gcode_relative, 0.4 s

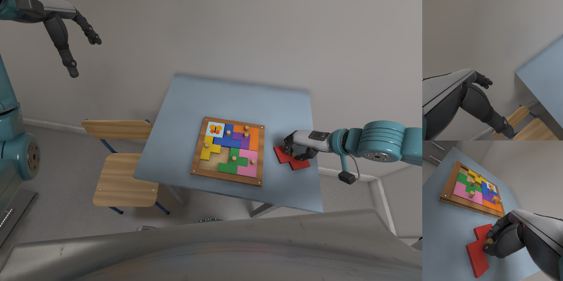R 346 -290 28, 0 0 -100, 77 64 0, 14, tips 15 31 125, 21 60 126, 4 61 125. L 530 249 283, 0 0 -100, -99 17 0, 96, tips 15 12 123, 21 -106 124, 4 -106 125. Camera 135 -6 540, 48 -4 -87, -9 -100 0

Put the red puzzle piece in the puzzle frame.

T1 G91 G1 X0.0 Y0.0 Z0.0 A0.0 B0.0 C0.0 S0.0
T1 M100 (thumb) 0.0 -0.3 -0.5
T1 M100 (index) 0.1 -1.2 0.1
T1 M100 (middle) 0.0 -6.3 0.1
